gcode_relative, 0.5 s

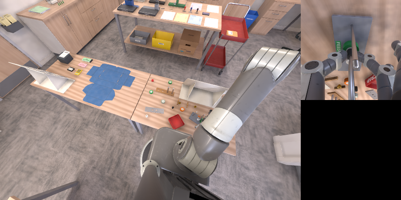R 399 -189 855, 5 24 -97, -94 35 4, 13, tips 0 -19 176, 30 94 176, 0 17 177, -30 95 176. Base. Camera 2 177 1722, 45 15 -88, 31 -95 0

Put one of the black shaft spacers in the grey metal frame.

G91 G1 X0.2 Y0.4 Z-1.2 A0.0 B0.0 C0.0 S22.6
M100 (thumb) 0.0 -6.4 0.8
M100 (index) 0.0 7.0 -4.1
M100 (middle) 0.0 7.2 1.3
M100 (ring) 0.0 8.4 -3.9
